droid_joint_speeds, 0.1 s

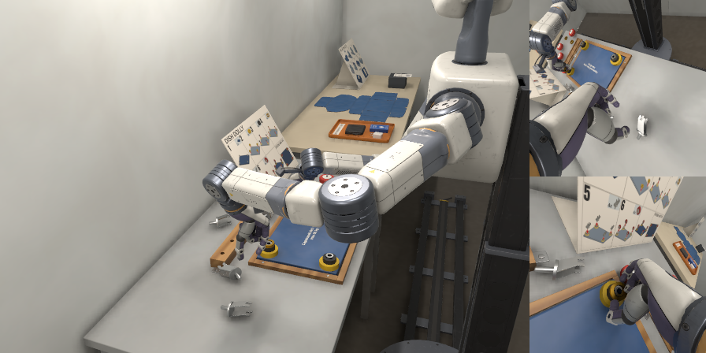R joints 21 4 -36 89 -22 -101 82, 536 -131 49, 0 0 -100, 59 -81 0, 24, tips 16 19 106, 16 74 107, 6 43 74, -10 40 66, -21 39 59. L joints 66 64 -74 87 103 -85 -96, 492 379 184, 11 22 -97, 41 88 25, 28, tips 15 -17 124, 15 -76 125, 6 -44 74, -10 -40 66, -21 -39 59. Torso joints 800. Base. Camera 88 1218 847, 35 -83 -44, -93 -37 -4

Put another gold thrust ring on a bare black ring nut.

[-0.11, 0.18, 0.05, 0.49, 0.07, -0.21, -0.21, 0.72, 0.001, -0.019, 0.000, 0.000, 0.000, 0.000, 0.000, 0.000, 0.000, 0.000, 0.000, 0.000, 0.000, 0.000, 0.000, 0.00, 0.00, 0.00, 0.02, 0.00, 0.00, 0.02, 0.71, 0.000, 0.000, 0.000, 0.000, 0.000, 0.000, 0.000, 0.000, 0.000, 0.000, 0.000, 0.000, 0.000, 0.000, 0.000, 0.000, 0.000, 0.000, 0.00]
